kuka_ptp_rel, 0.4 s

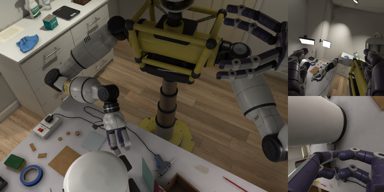R joints 52 39 -61 133 -144 76 36, 651 -62 124, 60 44 -67, -45 -50 -74, 0, tips 0 0 234, 29 18 174, -29 18 173, -29 -18 173. L joints 73 31 11 116 -63 91 -65, 426 278 790, 11 -99 -7, -96 -13 25, 202, tips 29 117 235, 29 -117 234, -29 -117 234, -29 117 234. Torso joints 569. Camera 1125 263 1257, -60 -25 -76, -38 93 0

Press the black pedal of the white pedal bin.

R: PTP_REL {A1 0.96, A2 -2.55, A3 -0.41, A4 -2.68, A5 0.40, A6 0.68, A7 -0.43}
L: PTP_REL {A1 -0.08, A2 0.00, A3 0.06, A4 -0.07, A5 0.01, A6 0.04, A7 -0.09}
